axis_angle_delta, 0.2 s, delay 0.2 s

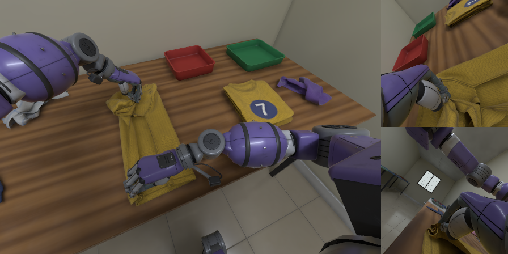R 318 62 36, -1 70 -71, 0 71 70, 0, tips 16 49 121, 23 56 126, 8 57 127, -13 49 122. L 651 12 43, 0 14 -99, -28 95 13, 0, tips 18 -53 119, 23 -57 126, 5 -48 123, -12 -48 122. Base. Head -23 53. Camera 178 -28 435, 55 -23 -80, -38 -92 0

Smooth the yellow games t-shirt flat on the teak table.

right position: 0.0 -0.7 0.0; rotation: 0.34 -0.94 -0.06 0.7; thumb: 0.5 3.1 -2.0; index: -0.4 -2.7 -1.4; middle: -0.3 -1.6 -0.9; ring: 0.0 0.0 0.0
left position: -0.6 -2.2 0.7; rotation: -0.74 -0.09 0.67 4.5; thumb: 0.3 -2.6 -1.8; index: -0.3 2.9 -1.4; middle: 0.0 0.7 -0.4; ring: 0.0 -0.1 0.0
head: -0.1 -0.1
